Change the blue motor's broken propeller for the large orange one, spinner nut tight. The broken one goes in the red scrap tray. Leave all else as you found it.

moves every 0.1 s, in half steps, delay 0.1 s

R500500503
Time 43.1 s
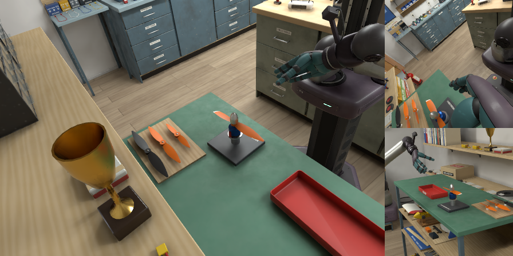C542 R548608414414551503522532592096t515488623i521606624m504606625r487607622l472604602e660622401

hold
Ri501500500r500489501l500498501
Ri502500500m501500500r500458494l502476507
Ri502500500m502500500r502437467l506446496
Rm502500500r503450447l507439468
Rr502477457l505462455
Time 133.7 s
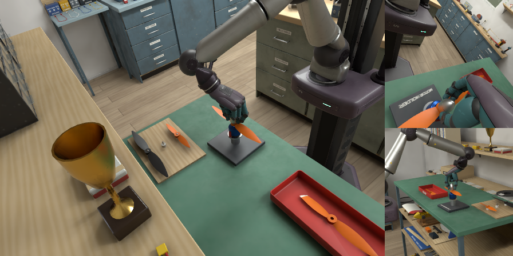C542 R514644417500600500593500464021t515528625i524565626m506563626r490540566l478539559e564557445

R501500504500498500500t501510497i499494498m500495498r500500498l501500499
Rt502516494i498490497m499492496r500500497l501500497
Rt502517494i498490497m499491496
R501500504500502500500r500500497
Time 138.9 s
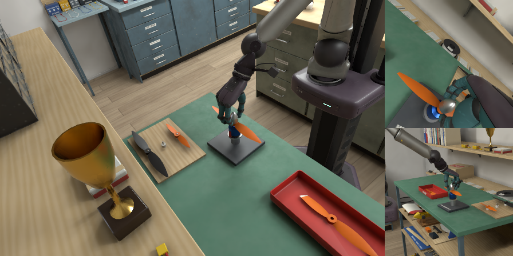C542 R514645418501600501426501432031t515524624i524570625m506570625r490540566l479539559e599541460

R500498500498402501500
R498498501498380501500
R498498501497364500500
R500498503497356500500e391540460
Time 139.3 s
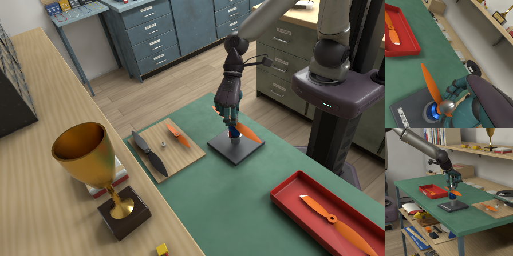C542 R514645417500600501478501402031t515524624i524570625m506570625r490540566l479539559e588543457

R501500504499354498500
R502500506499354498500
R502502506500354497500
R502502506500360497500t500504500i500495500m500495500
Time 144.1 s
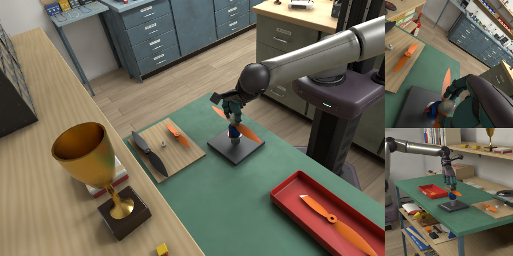C542 R514645418500600499448501585033t515523624i524570625m506571626r490541561l478540555e616572404

R501500502503352500500m500499500l500500502
R501502502501354502500r500500502l500500502
R504504502501356502500r499501502l501499502
R504500502500372503500
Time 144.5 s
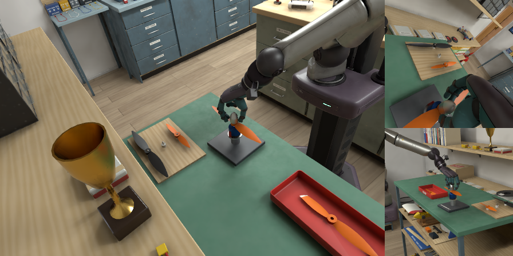C542 R514646418502600500402502521032t515523624i524570625m506570626r490540565l478540559e617551429

R503496500500396503500e428430666
R500494500498416504500r500500501
R500494500500428503500e450478596
R500494503498432501500
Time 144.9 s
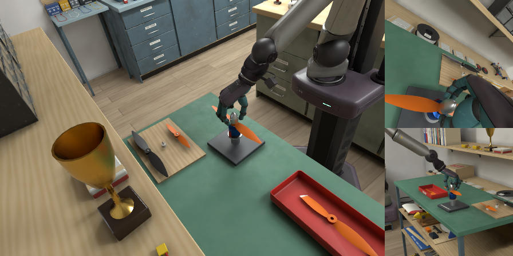C542 R514646418501600501405501468032t515523624i524570625m506570626r490540566l479539559e605541453

R500494503498434501500
R500494503498432501500e464496535
R501494502498430501500
R500496500498426501500
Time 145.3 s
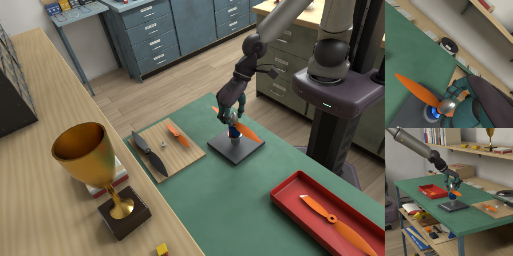C542 R514646418501600501421502439032t515523624i524570625m506570626r490540566l479539559e601541460

R500496500498410501500
R498498501497388500500
R498498501497370500500
R498498501497360500500
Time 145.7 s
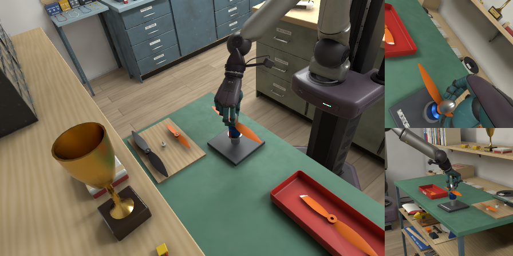C542 R514645418500600501471501404032t515523624i524570625m506570626r490540566l479539559e589543458

R500498503497356500500
R501500504499354498500
R502500506500352497500
R502500506500354497500t500504500i500496500m500496500
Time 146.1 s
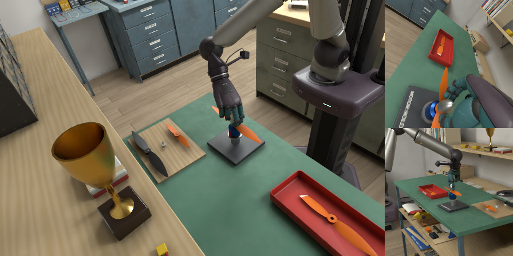C542 R514645417499600500540501408032t515523624i524570625m506570626r490540566l479539559e576548455

R502500506500372497500t500505500i500495500m500494500
R501500504502396499500t500505500i500495500m500494500e450540465
R501500504502432499500t500505500i500495500m500494500
Rt500500499i500499500m500499500
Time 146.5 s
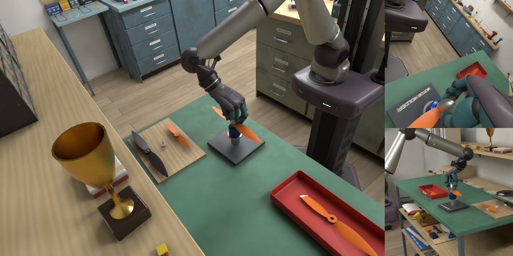C542 R514645417500600499590500456023t515528625i524566626m506565626r490540566l479539559e564555451

R501500504502486499500t500506498i500497499m500497498r500500499
Rt501513497i499494498m500493497r500500497l500500497
Rt501517495i499492497m500490495l501500497
Rm500491496r500500497
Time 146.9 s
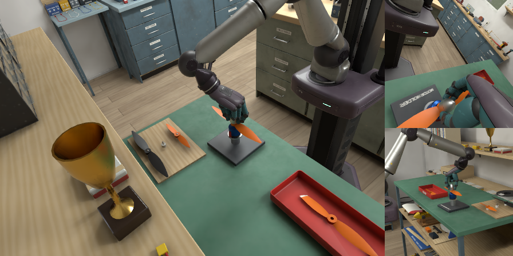C542 R514645418500600500594500465020t515529624i524564625m506564626r490540564l479539557e562557449

R501500502500508500500t501516495i499492498m499490496r500500497l501501498
R501498502500528500500t500512497i499494499m499492497l500500498
R502498503500558500500t500511498r500500497l500500498
R501500502501594502500t500511497r500500497l500500498
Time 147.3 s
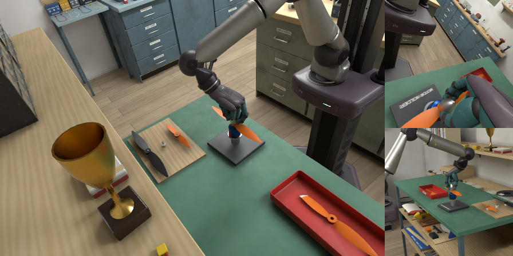C542 R514645418500600500588500453020t515529624i524564625m506564625r490540561l479540555e563556450

R501500502501622502500l500501498
R501500502500638500500e580450532
R500500503498644501500t501512497i499496499m500493498r500501498l500501498
R500500503498646501500t502513497i499495499
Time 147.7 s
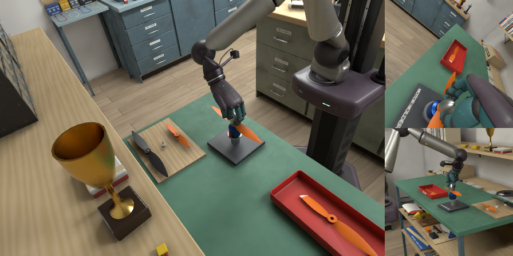C542 R514645418500600501545501411020t515528624i524563625m506564625r490540558l478541553e571550454

R500500503498646501500t502515496i499494498m500492497r500501499
R501500502498646501500t502517495r500501499l500501499
R501500502498636501500t501518495i499494498m500491497r500502499
R500500503500614503500
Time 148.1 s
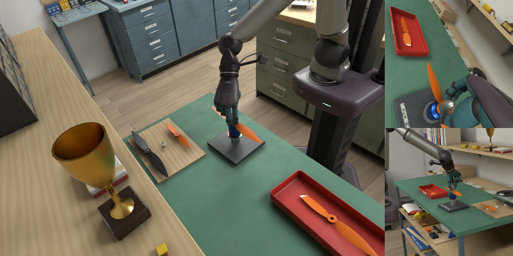C542 R514645418501600501465501406020t515528624i524563625m506563625r490541557l478542551e588543459

R500500503500590503500t502518495
R500500503501574502500
R500500500501568502500
R500500500501564502500
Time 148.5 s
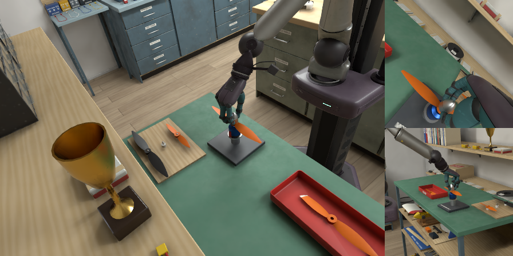C542 R514645418501600500420501441020t515529624i524564625m506564626r490542556l478542551e600540461

R500500500501562502500
R500500500501560502500
R498500501501560502500
R498500501501566502500
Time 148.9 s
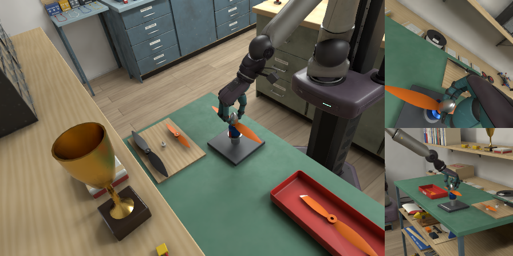C542 R514645418501600500405501468020t514529624i524563625m506564626r490542556l478542551e604541457

R498500501503586500500
R498500501503608500500e575574331
R498498501504626502500
R498498501502638503500
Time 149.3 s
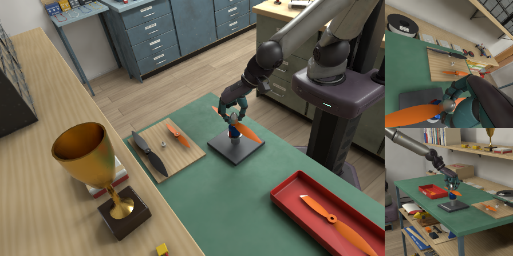C542 R514645418501600499403502526020t515529624i524563625m506564626r490542556l478542551e616550430

R498498501504644502500e506628334
R498498501503646500500
R498500501503646500500
R498500501503644500500t503514496i499495498m500492496
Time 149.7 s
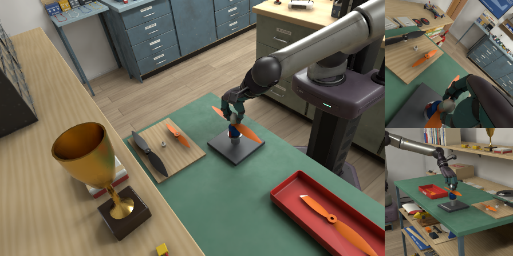C542 R514645418499600499452501588020t513529624i524563625m506564626r490542556l478542551e615570406

R498500501503626498500t502505499i500498500m500497499
R500498503502598496500t501499500i500501500m500501500
R501498502502544496500t501497500i500503500m500502500
R501498502500490497500t500495500i500506500m500504500
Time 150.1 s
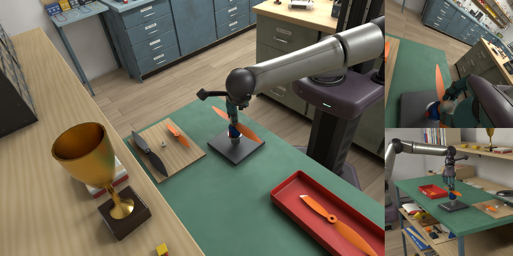C542 R514645418499600500509500600023t514527624i524564625m506566626r490542556l478542551e602580399

R503498500500432497500t501495500i500506500m500505499r500498503l500500502
R502498503500392500500t501498500r500498506l501498505
R502498503500368500500m500501499r500500505l501497505
R502498503500358500500r500500503l501498505
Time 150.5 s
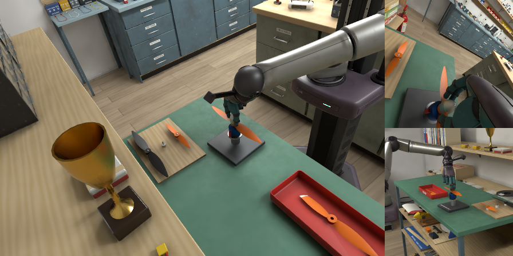C542 R514645418500600499462501593032t515523624i524570625m506571625r490541561l479540555e612572405

R501498502503354500500r500500502l500500503
R501500502501352502500r500500502l500500502
R501502502501358502500l500500502
R503504500500364500500r500500502
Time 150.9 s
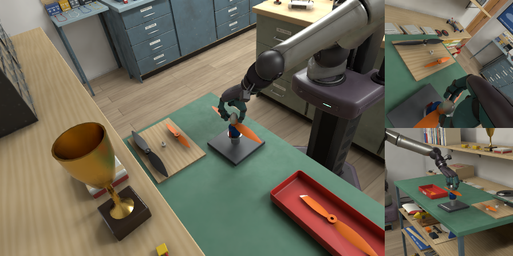C542 R514645418501600500407501536032t515524624i524570625m506570625r490541564l479539558e617553427

R501500502500380503500
R501496502500402503500r500500502e440446645
R501492502498420504500r500500501
R501494502500432503500e459482582
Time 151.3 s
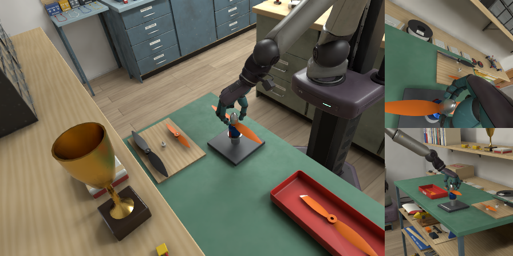C542 R514646418501600501403502477031t515524624i524570625m506570625r491541566l479539559e607542451

R500494503498436501500
R500496503498436501500
R500494503498434501500
R500494503498432501500
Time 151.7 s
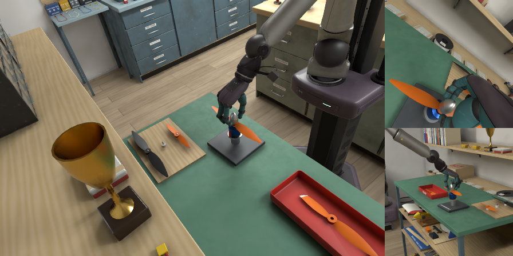C542 R514646418501600501414501448031t515524624i524570625m506570625r491541566l479539559e602541459

R500496500498430501500
R500496500498414501500e451508489
R500498500498392501500
R498496501497372500500
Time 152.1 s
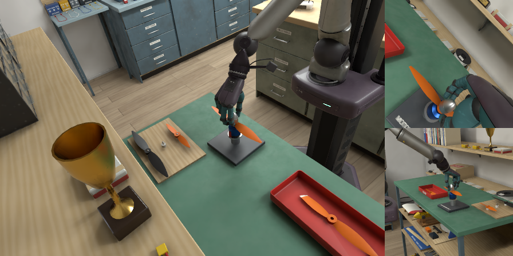C542 R514645418501600502450502413031t515524624i524570625m506570625r491541566l479539559e593541461

R498498501497360500500
R500500503497356500500
R501500504499354498500
R502500506499354498500
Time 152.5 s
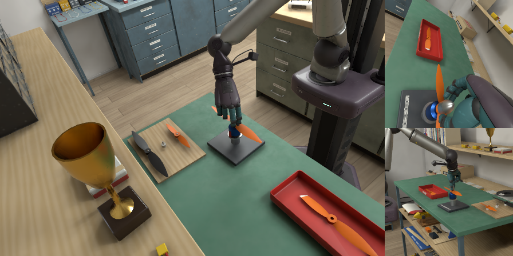C542 R514645417499600500527501404031t515524624i524570625m506570625r491541566l479539559e577547456

R502500506500352497500t500501500
R502500506500366497500t500505500i500496500m500496500
R501500504503390498500
R499500506503424498500t500504500m500496500
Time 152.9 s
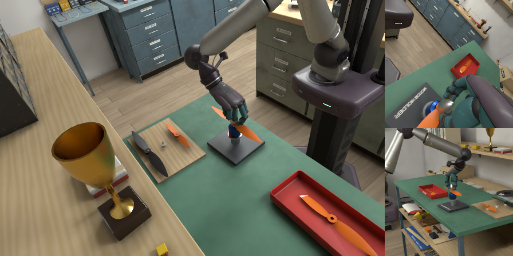C542 R514645417499600499582500443027t515526624i524568625m506568625r491541566l479539559e566553453

Rt500499500i500496500m500496500
R501500502502482499500m500496500
R501500502t500501500i499501500m500501500
Rt501508498i499498499m500498499l500500499
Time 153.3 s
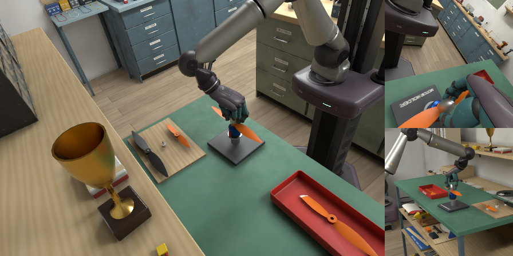C542 R514645418500600500594500465024t515526624i524565625m506564625r491541566l479539559e561557450

Rt501515497i499495499m500495498r499500497l500500497
R501500502500506500500t501515496i499493498m500494498l501500497
R502500503500524500500t501510497i499495498m500495498r500500497
R502500503500550500500t501510497i499494498r500500497l501501498
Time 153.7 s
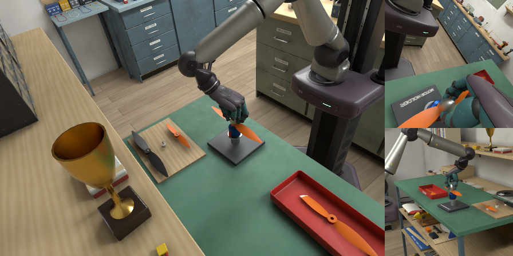C542 R514645418500600500593500464020t515530624i524565625m506564625r490541563l479539557e561557450

R502500503500584500500l501501498
R501498502501612502500i499495499r500500497l500500498
R501498502500630503500t503513497i499494499m499494498r500501497l500500498e575452528
R501498502498636501500t503515496l500500498
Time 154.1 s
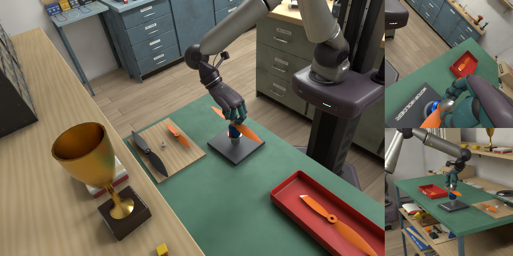C542 R514645418500600501559501420020t514529624i524565625m506564624r490541559l479540554e569551455

R501498502498638501500t502513497r500501497l500501498
R501500502498640501500t502515496i499493498l500501498
R501500502498640501500t502516495m500494498r500501498
R501500502498636501500t502517495l500501499
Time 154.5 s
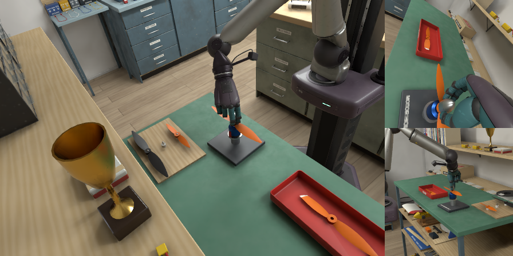C542 R514645418500600501485501401020t515529624i524564625m506563624r490542557l478541551e585544460

R501498502498618501500r499501499
R501498502500598503500
R501500502501584502500
R500500500501576502500
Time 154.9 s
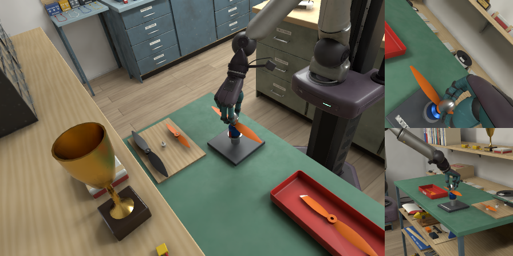C542 R514645418501600500431501428019t515530624i524564625m506563624r490543556l478542551e597541462

R500500500501568502500
R499500498500564503500
R499500498500560503500
R499500498498560501500
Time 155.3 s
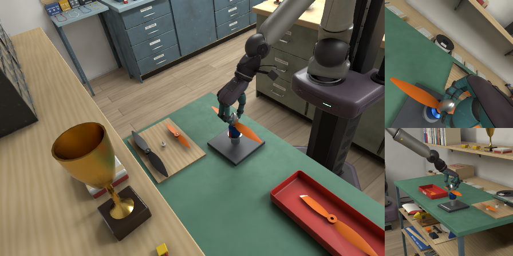C542 R514645418501600500411501454019t515530624i524564625m506563624r489543556l478542551e601540461

R499500498500564500500
R499500498501572502500e550524404
R497498500501580502500
R497498500502592503500
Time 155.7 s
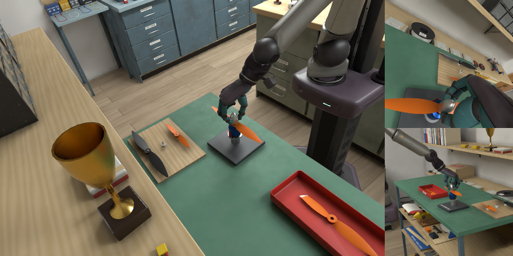C542 R514645418501600499401501489019t514530624i524564625m506563624r489543556l478542551e608542450

R497498500501610502500
R497498500503624500500e538594337
R497498500501634502500
R498498501503628500500
